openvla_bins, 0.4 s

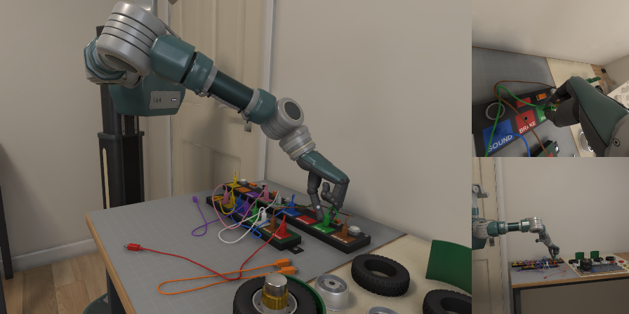R 189 121 626, -6 100 8, 97 8 -22, 0, tips 12 39 124, 16 57 126, 7 45 63, -11 43 56, -22 42 51. Base. Camera 293, 3 -98 -21

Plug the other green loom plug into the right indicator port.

128 129 129 128 128 128 0 128 130 127 128 126 127 128 128 128 128 128 128 128 128 128 128 128 128
